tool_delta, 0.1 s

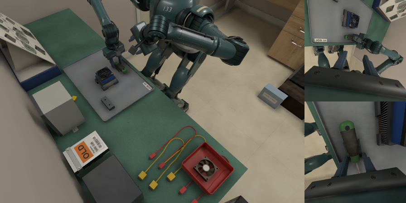R -211 760 804, 0 100 0, -76 0 -64, 41. L -76 513 647, -44 74 51, -48 -67 57, 48. Base. Camera 778, -1 82 58, 100 1 0

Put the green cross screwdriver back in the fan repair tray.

R500500500500500500505 L500500500500500500500 B500500500
